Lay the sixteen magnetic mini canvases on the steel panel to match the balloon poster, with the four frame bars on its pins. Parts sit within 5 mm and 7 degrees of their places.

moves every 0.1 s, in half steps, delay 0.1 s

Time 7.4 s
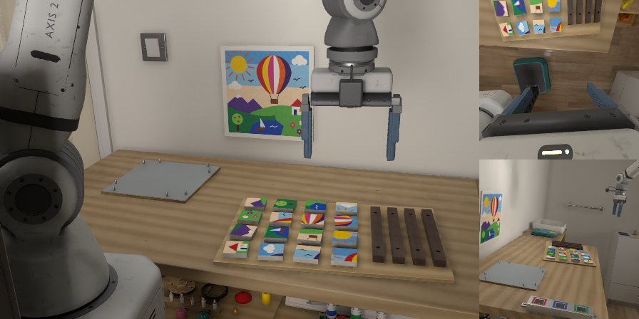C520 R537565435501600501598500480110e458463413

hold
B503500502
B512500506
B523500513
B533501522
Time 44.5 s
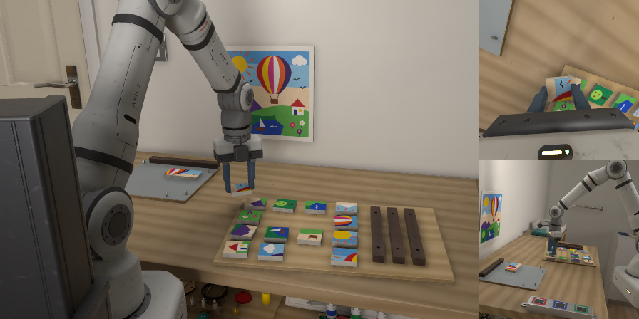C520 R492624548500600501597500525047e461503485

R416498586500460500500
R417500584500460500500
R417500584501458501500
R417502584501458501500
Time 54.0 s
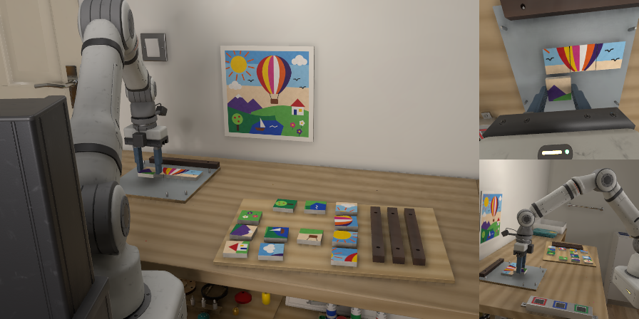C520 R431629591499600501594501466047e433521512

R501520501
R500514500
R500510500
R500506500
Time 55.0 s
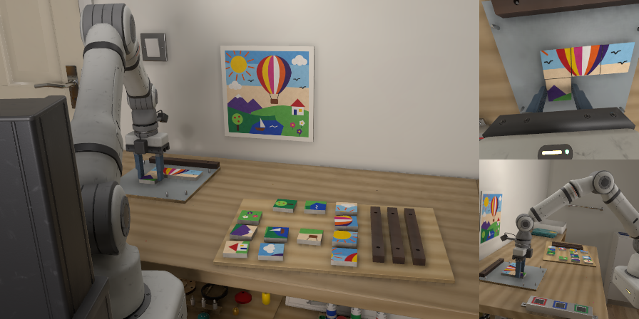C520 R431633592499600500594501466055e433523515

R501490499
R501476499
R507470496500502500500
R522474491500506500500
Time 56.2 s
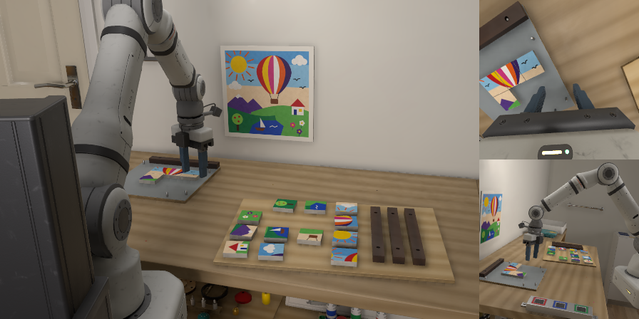C520 R470625574499600501570502429055e452511500

R614496444499538499500
R613498445499538499500
R614500444499538499500
R616500443500538500500
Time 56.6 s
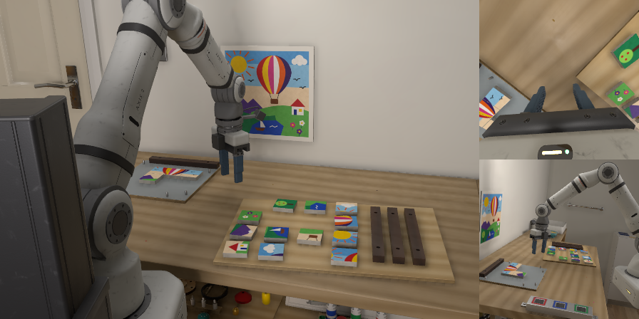C520 R495624562499600501547501412055e463510494

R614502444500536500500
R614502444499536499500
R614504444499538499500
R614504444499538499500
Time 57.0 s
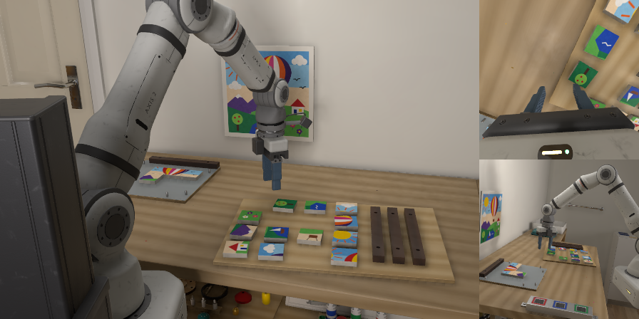C520 R517624551499600501524501403055e472511490

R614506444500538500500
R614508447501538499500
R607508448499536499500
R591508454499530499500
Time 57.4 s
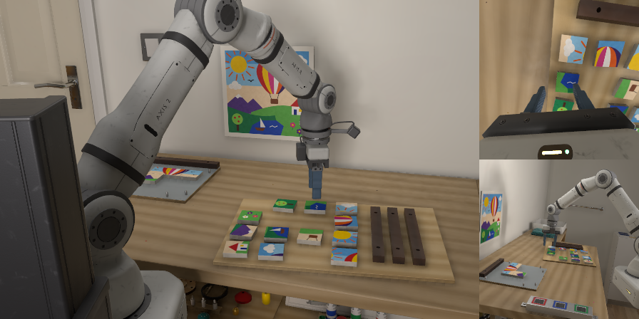C520 R545626538499600501492501400055e488517485

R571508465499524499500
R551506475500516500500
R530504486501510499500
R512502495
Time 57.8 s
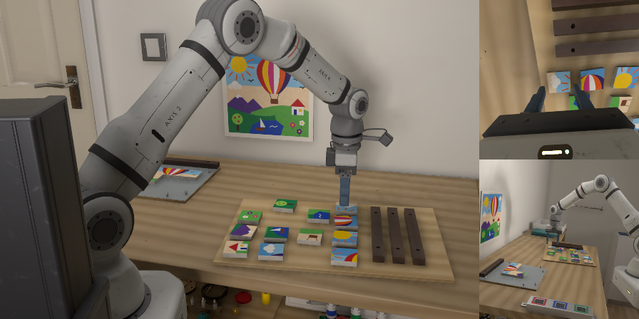C520 R557628532499600501478501402055e494521483

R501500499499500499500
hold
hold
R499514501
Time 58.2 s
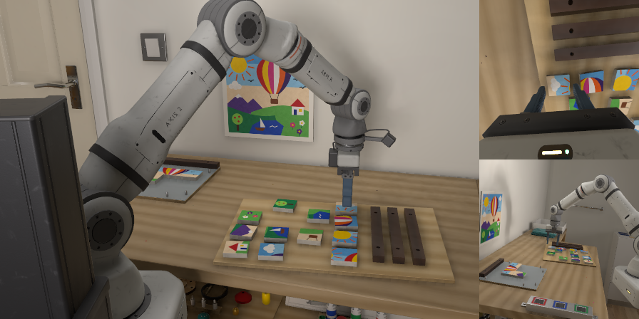C520 R557628532500600501478501402055e495521483

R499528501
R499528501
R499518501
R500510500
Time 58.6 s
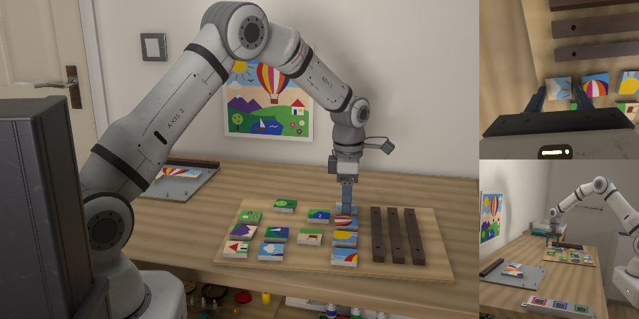C520 R557632532500600501478501402055e496523484

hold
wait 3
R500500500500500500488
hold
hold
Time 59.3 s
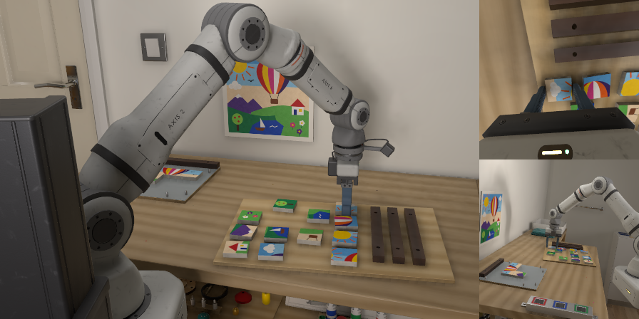C520 R557633532500600501478501402055e496524484

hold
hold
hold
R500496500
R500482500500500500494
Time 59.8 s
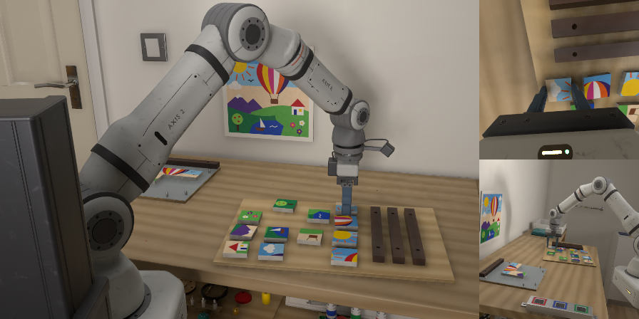C520 R557633532500600501478501402047e496524484

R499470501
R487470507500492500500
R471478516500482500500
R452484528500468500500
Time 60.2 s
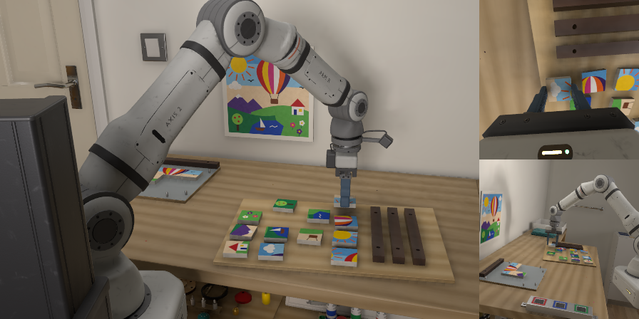C520 R555628533500600501482501402047e494521484

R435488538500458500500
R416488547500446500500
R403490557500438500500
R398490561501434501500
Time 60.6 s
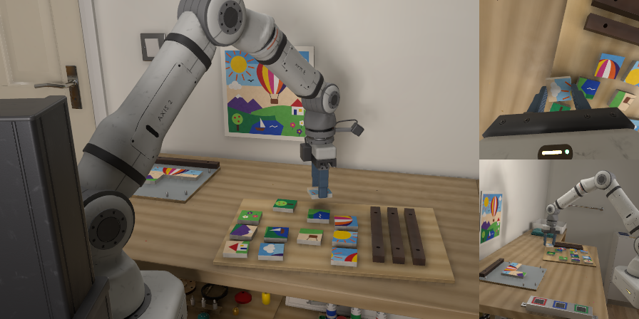C520 R537625544501600501523501403047e483515488

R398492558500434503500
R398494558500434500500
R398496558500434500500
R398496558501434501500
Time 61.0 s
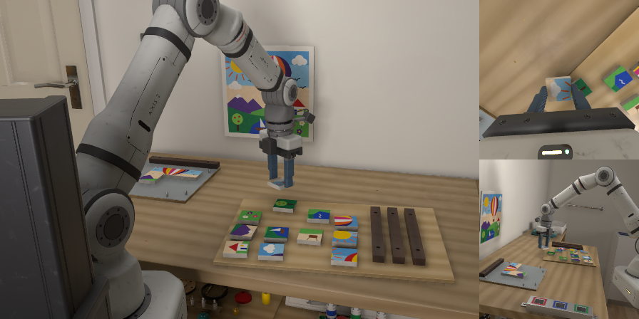C520 R514624557500600501568500426047e472513493

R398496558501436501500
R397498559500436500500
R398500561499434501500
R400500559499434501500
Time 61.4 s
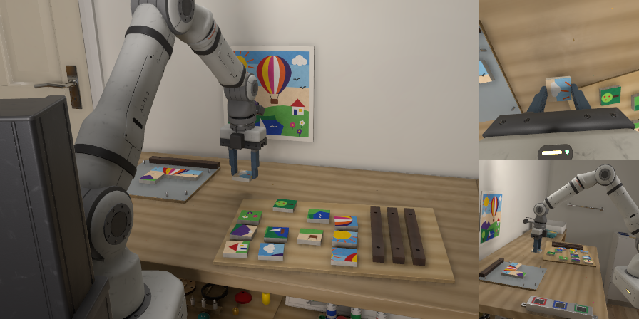C520 R492624569500600500595500468047e462513499

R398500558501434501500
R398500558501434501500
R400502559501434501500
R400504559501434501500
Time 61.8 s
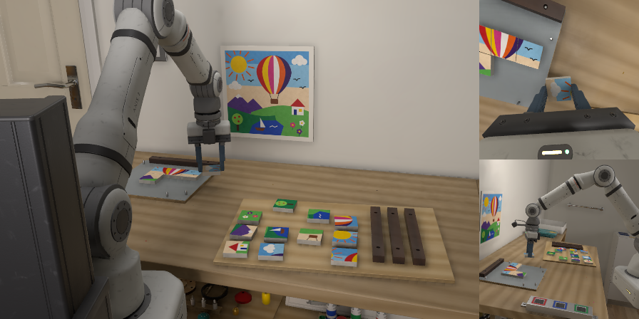C520 R472624580500600500599500511047e454515504

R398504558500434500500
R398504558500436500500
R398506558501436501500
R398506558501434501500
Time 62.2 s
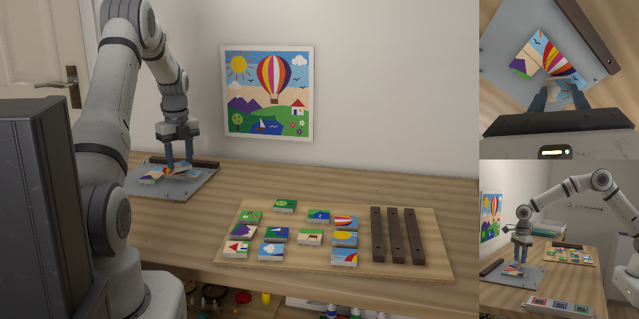C520 R450625593500600500582500557047e444520511

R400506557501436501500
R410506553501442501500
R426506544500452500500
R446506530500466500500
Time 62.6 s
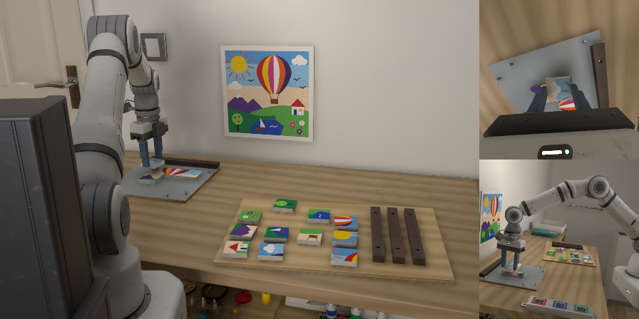C520 R427626606499600500544500590047e432531520

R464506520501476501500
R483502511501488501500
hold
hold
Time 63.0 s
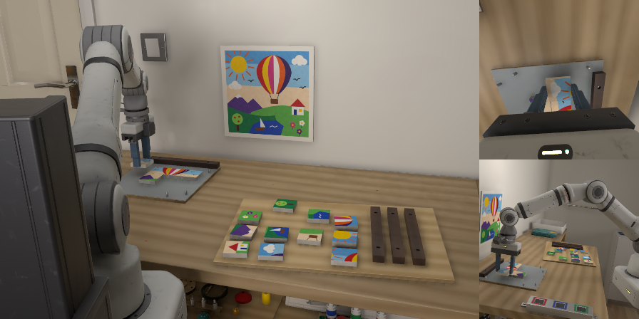C520 R422627608499600500534500594047e429534522

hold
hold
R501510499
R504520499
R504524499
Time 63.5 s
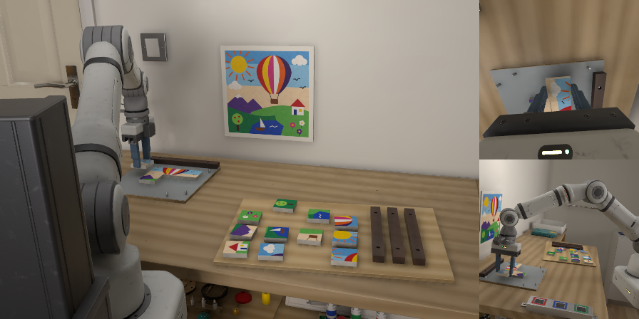C520 R423629608499600500534500594047e429534522

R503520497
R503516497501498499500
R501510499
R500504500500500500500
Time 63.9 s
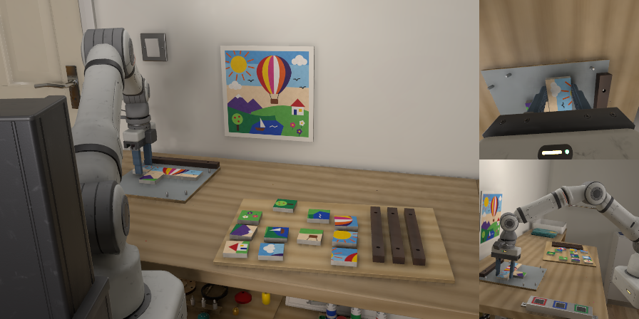C520 R423633608499600501533499594047e430536523

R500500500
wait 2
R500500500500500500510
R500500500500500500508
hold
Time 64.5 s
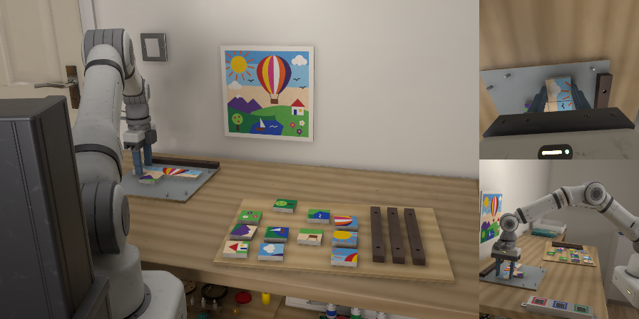C520 R423633608499600501534499594049e430536524

hold
hold
hold
R499492499
R499476499
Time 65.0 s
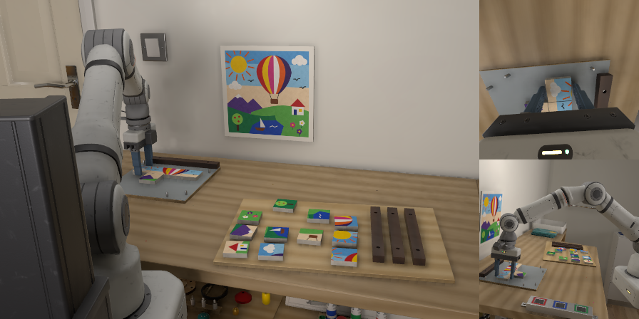C520 R423633608499600501534499594055e430536524

R506470492
R515476481
R526484463500498500500
R538488444
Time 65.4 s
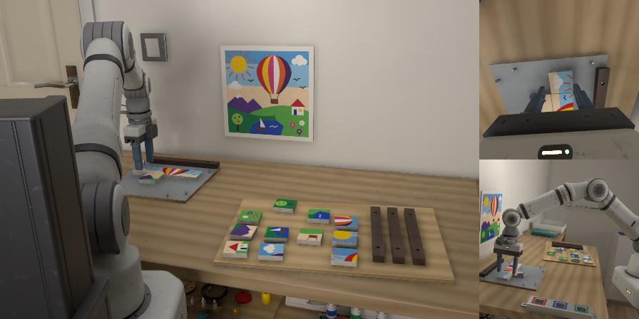C520 R425628605499600501533499594055e430532521

R551488423500496500500
R562488408500496500500
R568488400500496500500
R570490395499494499500
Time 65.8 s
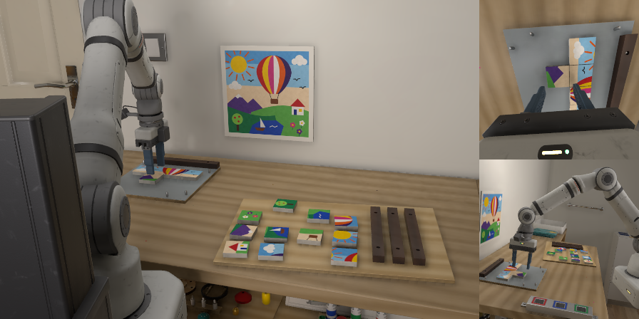C520 R439626585499600502531499595055e437516507

R570494395497494500500
R568494397497496500500
R570496398499496499500
R570496398500496500500
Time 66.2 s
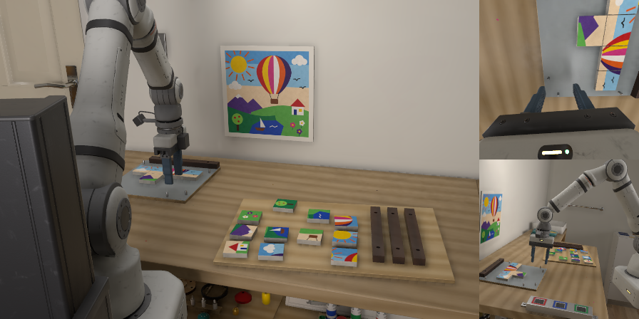C520 R453625566499600501527499596055e443507497

R568498397500496500500
R568498397499494499500
R570498398499494499500
R570500398499496499500
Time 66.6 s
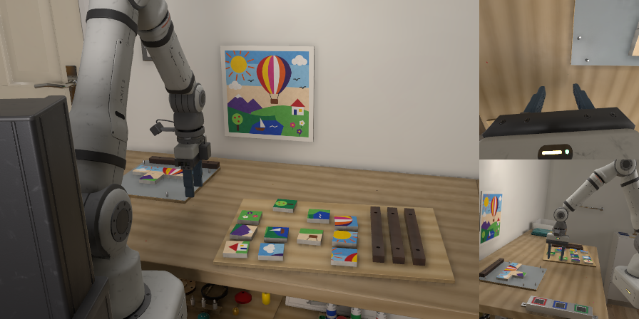C520 R468624543500600502524499597055e448499483

R570502398497496500500
R570502398497494500500
R571504400
R570504398500496500500
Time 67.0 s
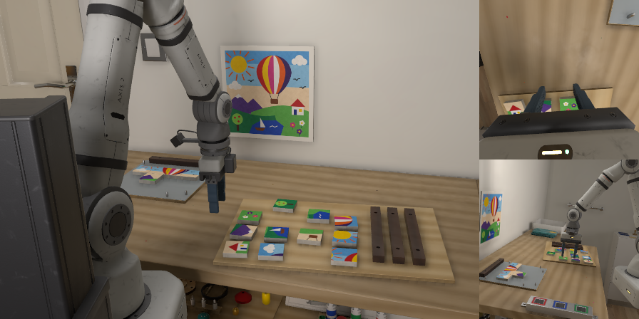C520 R485625518500600501520499598055e454495468

R570504398500494500500
R570506398499494499500
R566506407
R557508418499496499500
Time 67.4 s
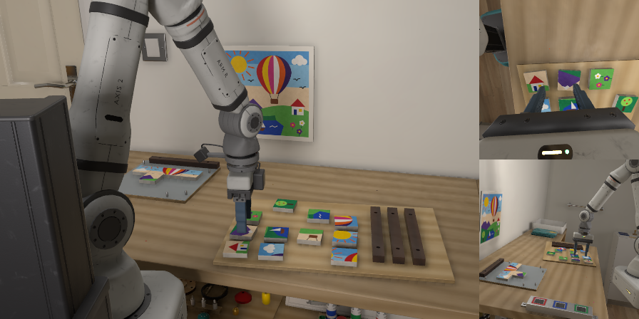C520 R500626497500600501517499599055e459493459

R547508435
R533506456499498499500
R521504475
R509502489
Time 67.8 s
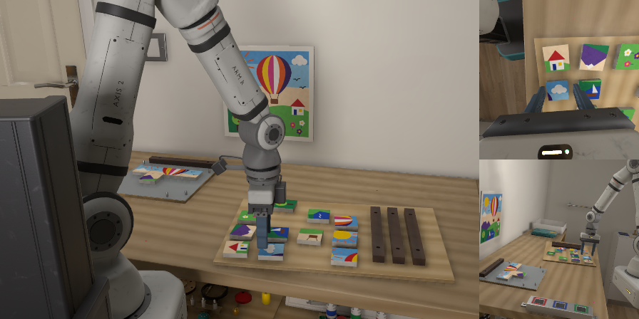C520 R507628487500600501515499599055e462493456

hold
hold
R501514501
R501528501
